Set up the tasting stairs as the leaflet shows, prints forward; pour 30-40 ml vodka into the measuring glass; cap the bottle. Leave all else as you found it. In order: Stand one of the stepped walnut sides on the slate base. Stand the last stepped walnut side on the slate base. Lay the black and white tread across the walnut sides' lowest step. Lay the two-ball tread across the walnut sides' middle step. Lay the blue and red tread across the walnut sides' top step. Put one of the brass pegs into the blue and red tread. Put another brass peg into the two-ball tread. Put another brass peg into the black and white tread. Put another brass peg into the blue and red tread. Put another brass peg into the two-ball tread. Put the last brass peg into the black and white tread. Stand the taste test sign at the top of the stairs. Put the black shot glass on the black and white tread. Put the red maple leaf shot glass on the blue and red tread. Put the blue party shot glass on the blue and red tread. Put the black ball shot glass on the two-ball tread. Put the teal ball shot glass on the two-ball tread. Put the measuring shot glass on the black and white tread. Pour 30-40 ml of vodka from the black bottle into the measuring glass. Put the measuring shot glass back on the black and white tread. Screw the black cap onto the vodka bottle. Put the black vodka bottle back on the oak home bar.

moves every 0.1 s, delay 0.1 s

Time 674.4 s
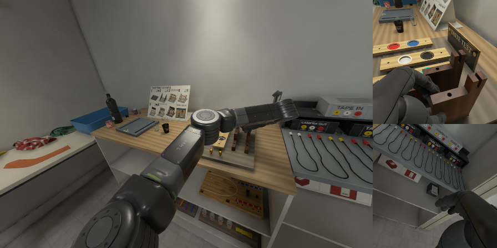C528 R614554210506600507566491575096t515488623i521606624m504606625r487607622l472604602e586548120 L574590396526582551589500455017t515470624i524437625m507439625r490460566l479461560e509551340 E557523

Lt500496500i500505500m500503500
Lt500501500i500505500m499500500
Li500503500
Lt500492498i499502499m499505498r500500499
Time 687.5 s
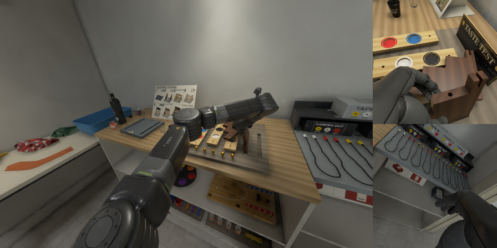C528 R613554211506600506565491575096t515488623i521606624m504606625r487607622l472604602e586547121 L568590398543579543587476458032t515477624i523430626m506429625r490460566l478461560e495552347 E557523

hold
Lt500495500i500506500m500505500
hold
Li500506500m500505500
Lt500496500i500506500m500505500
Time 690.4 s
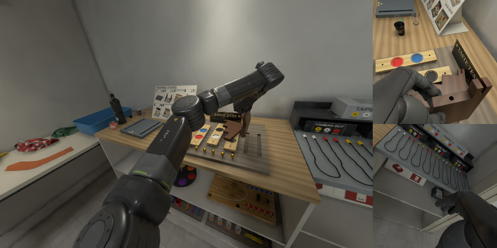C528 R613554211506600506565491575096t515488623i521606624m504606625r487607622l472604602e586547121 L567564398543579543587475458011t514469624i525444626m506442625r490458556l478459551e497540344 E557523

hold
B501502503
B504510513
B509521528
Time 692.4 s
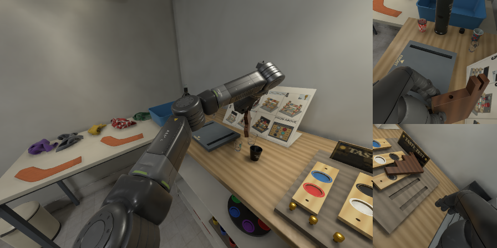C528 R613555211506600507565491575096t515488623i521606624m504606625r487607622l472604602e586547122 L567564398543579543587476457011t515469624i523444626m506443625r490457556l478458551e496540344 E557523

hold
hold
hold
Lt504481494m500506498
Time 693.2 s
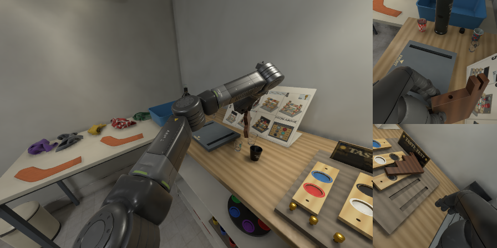C528 R613554211506600506565491575096t515488623i521606624m504606625r487607622l472604602e586547121 L567565398543579543587476458011t515469625i523444626m506443626r490457556l478458551e497540343 E557523

E434510
E403515
E386517
E389517
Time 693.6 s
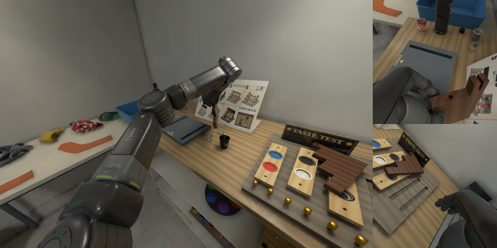C532 R613553242504600508542491590096t515488623i521606624m504606625r487607622l472604602e612545149 L517563410530579553595476483011t515469625i523444626m506443626r490457556l478458551e465539338 E541525

E413513
E447508
hold
hold
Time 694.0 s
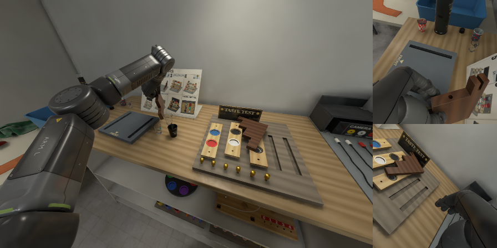C536 R600551281501600509508491599096t515488623i521606624m504606625r487607622l472604602e631544193 L452561405510579560595476517011t515469625i523444626m506443626r490457556l478458551e428537319 E521528

hold
hold
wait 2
L477503502500506505500
L455508506500513511500
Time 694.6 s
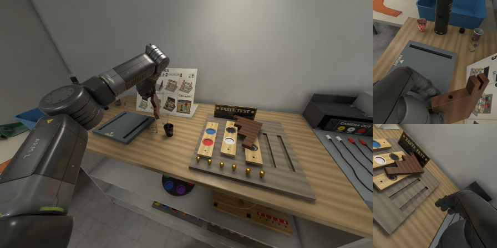C536 R599551283501600509506491599096t515488623i521606624m504606625r487607622l472604602e632543195 L449561404508579560595476519011t515469625i523444626m506443626r490457556l478458551e426537318 E520529

L442512507500515513500
L442512507501516513500e457508485
L444511507501516514500t503481494
L445510507500516514500
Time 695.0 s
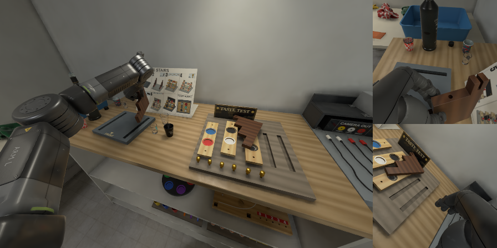C537 R599551283501600509506491599096t515488623i521606624m504606625r487607622l472604602e632543195 L429566407507581559600492499011t515469625i523444626m506443626r490457556l478458551e411540313 E520529

L446510507500515513500
L445510507501515513500
L445511507501516514500e471509480
L448512506501515513500
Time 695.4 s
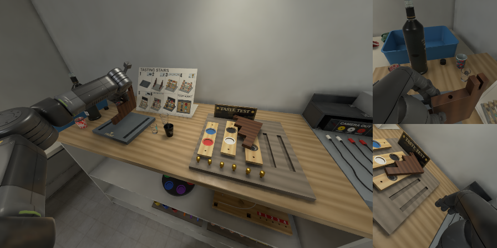C537 R599551283501600509506491599096t515488623i521606624m504606625r487607622l472604602e632543195 L406571410504582557597512477011t515469625i523444626m506443626r490457556l478458551e396546305 E520529

L460516504501511510500
L477520502501506506500
L491513501500503503500
L498503499
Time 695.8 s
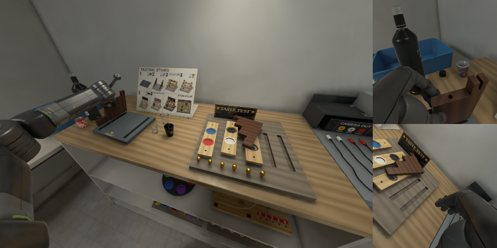C537 R599551283501600509506491599096t515488623i521606624m504606625r487607622l472604602e633543195 L390577412502582557589524462011t515469625i523444626m506443626r490457556l478458551e389550299 E520529

hold
hold
hold
L501498499
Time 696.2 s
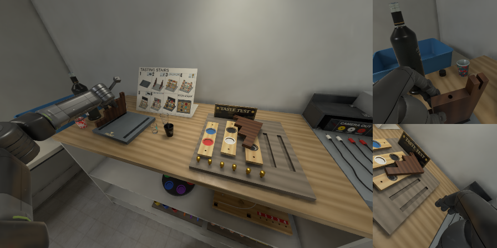C537 R599551283501600509506491599096t515488623i521606624m504606625r487607622l472604602e632543195 L388580412501582557588526460011t515469625i523444626m506443626r490457556l478458551e388550298 E520529

L502498500
L503498500
hold
hold
hold
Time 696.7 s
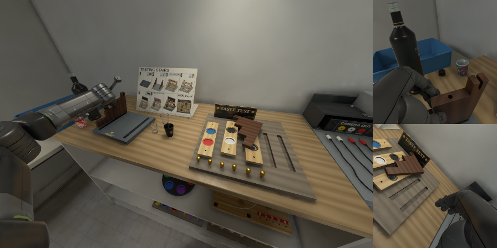C537 R599551283501600509506491599096t515488623i521606624m504606625r487607622l472604602e632543195 L389580412501582557588526461011t515469625i523444626m506443626r490457556l478458551e389550299 E520529

L498499498500499500500
L496500498499497501500
L498501497
L502502498
L503502497
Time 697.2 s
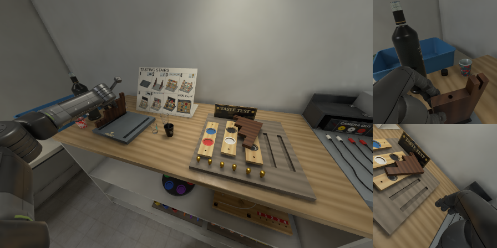C537 R599551283501600509506491599096t515488623i521606624m504606625r487607622l472604602e632543195 L388581412499583556589526463011t515469625i523444626m506443626r490457556l478458551e389550299 E520529

L503502498
L501501498500500499500
L500500499499500498500
L496499501497500494500
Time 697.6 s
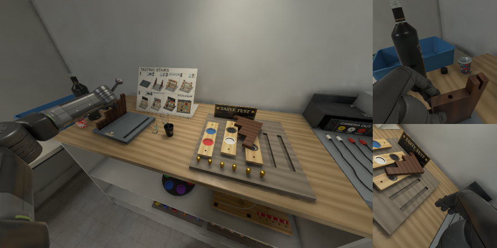C537 R599551283501600509506491599096t515488623i521606624m504606625r487607622l472604602e632543195 L389582412500583556589526463011t515469625i523444626m506443626r490457556l478458551e389551299 E520529

L492499504495500489500
L490498505495500488500
L491498505496499489500
L493499503497499491500
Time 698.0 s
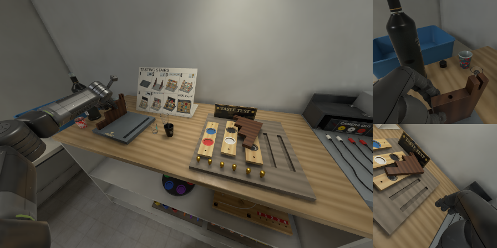C537 R599551283501600509506491599096t515488623i521606624m504606625r487607622l472604602e632543195 L386583413510585551592512462011t515469625i523444626m506443626r490457556l478458551e391550301 E520529

L495500502499500493500
L496501499500500496500
L497502497502500497500
L498502496
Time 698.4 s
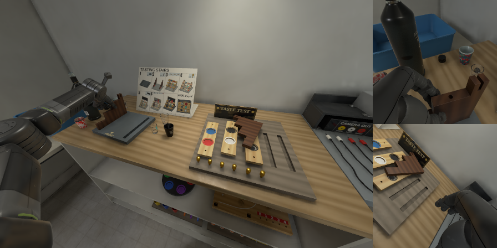C537 R599551283501600509506491599096t515488623i521606624m504606625r487607622l472604602e632543195 L384584414519585549593501462011t515469625i523444626m506443626r490457556l478458551e393550302 E520529

L499502496502500499500
L500501497
L500501498
hold
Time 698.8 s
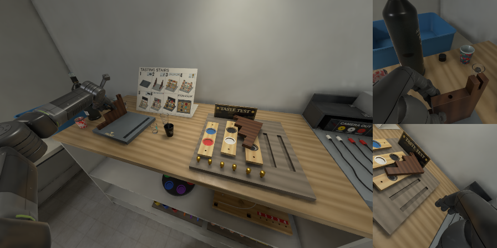C536 R599551283501600509506491599096t515488623i521606624m504606625r487607622l472604602e632543195 L384585414521584551592500462011t515469625i523444626m506443626r490457556l478458551e391551301 E520529

hold
Lt502482494i499513495
hold
Lt501486496i499510496m499504498
Lt500495499i498503499m500501499
Lt499500500i499499500m500499500
Lt500501500i498499500m500499500
Lt500502500i499498500m500498500
Lt500502500i499498500m500497500
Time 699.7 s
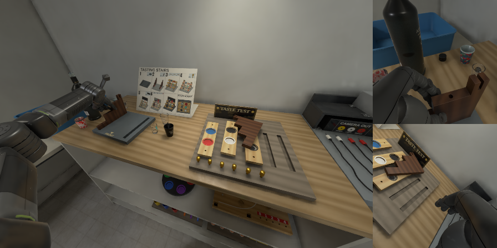C536 R599551283501600509506491599096t515488623i521606624m504606625r487607622l472604602e632543195 L383585414521584551592500462014t516471625i524442626m506442626r490457556l478458551e390551301 E520529

Lt500505500i500493500m500493500r500501501l500501501
Lt500509500i500487500m500488500r500501502
Li500487500m500489500r500502506l501502505
Lt500503499i500492499r500501504l501501504
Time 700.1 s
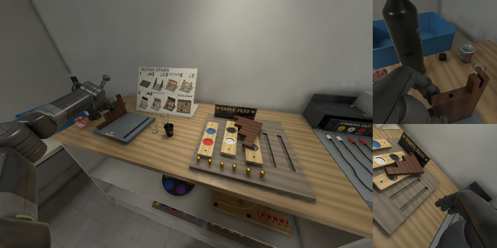C537 R599551283501600509506491599096t515488623i521606624m504606625r487607622l472604602e632543195 L383586414521584551592500462025t516476625i523436626m506435626r490458557l478459551e390551300 E520529

Lr500502507l501502504
Lr500501505l500501505
hold
Lr500500502
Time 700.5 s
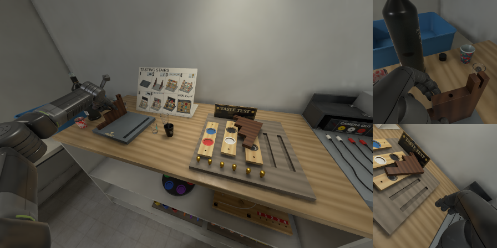C537 R599551283501600509506491599096t515488623i521606624m504606625r487607622l472604602e632543195 L383586414521584551592500462036t516479624i523428625m506428626r490460564l479461557e390551300 E520529

L500497498
L500495498
L499490497
L499483496
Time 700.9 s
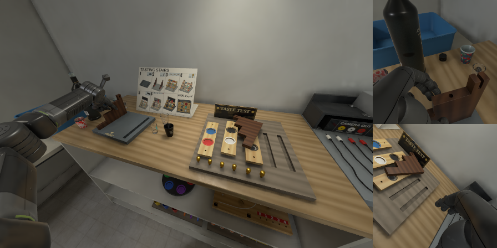C537 R599551283501600509506491599096t515488623i521606624m504606625r487607622l472604602e632543195 L383585413521584551592500462036t516479624i523428625m506428626r490460566l478461560e390551300 E520529

L499476494
L499473494e498489496
L501473492500501500500
L513478481500509503500
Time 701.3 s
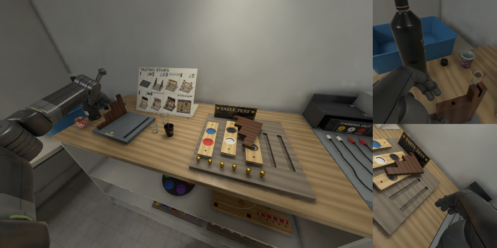C537 R599551283501600509506491599096t515488623i521606624m504606625r487607622l472604602e632543195 L383578412521584551593500462036t516479624i523428625m506428626r490460566l478461560e389549299 E520529

L527485469499518507500
L534487462499523509500
L536487461499524509500
L536488461498524509500
